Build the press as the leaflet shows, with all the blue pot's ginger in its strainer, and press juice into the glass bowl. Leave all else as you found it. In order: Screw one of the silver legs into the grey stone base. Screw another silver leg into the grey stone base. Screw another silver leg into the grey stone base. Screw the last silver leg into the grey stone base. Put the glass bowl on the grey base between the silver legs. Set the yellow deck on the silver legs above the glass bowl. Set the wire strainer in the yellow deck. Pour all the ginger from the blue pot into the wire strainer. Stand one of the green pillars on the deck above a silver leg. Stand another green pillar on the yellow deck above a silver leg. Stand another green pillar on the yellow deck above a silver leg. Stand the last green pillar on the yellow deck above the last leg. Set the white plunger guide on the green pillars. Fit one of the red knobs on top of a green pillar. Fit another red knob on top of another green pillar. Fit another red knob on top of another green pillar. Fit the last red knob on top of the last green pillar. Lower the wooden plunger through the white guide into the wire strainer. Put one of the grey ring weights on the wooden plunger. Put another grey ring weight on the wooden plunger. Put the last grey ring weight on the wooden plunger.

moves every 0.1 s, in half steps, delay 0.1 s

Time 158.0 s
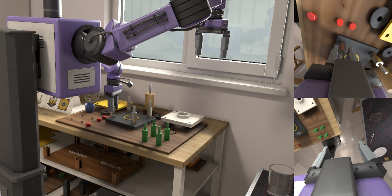C514 R563528526500600500575500434094e531489450 L465610615500600501542499591033e391518632

hold
hold
hold
L500500500500454500500
L500500500500408500500e505488499
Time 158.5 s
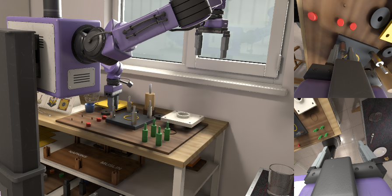C514 R563528525500600500575500434094e531489450 L465610615500600501541499591033e391518632

L500500500500372500500
L500498500500360500500e511482497
L500498500500354500500
L500500500500354500500
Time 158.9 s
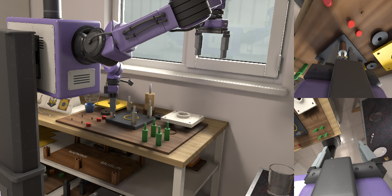C514 R563527525500600500575500434094e530489450 L465609615500600500473500596033e393514631

L500500500499354502500e517476494
L500500500499354502500
L499500502502354501500e516476493
L499500502502354501500
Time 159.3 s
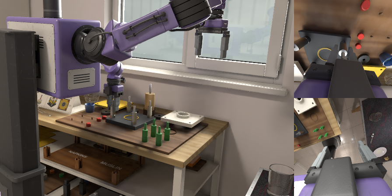C514 R563528525500600500575500434094e530489450 L465610615500600500410500544033e396510630

L499498502502354501500e517472491
L500498500500354500500
L500500500500354500500
L500500500500354500500e521470487
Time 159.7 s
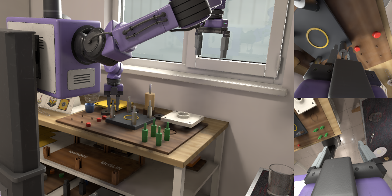C514 R563528525500600500575500434094e530489450 L465609615500600500407500462033e399505628

L500500500500354500500
L498500499500354500500
L498498499500354500500e525464480
L498500499499356502500
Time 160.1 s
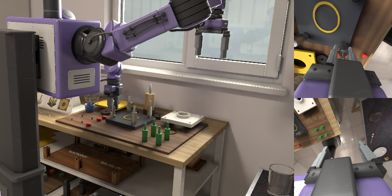C514 R563528525500600500575500434094e530489450 L465610615500600500466500406033e403499626

L500500500499356502500
L500500500500354500500e533462470
L500498500500354500500
L500498500500354500500
